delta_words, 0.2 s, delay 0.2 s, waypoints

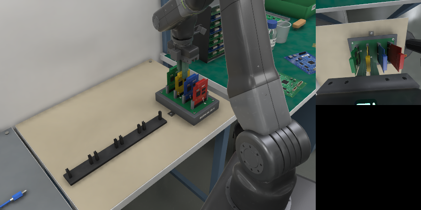R 64 599 895, 1 100 -1, 67 -1 -75, 11. Camera 733, -3 64 77, 100 5 0

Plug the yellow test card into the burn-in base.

R away 1 tipaway 0 open 17
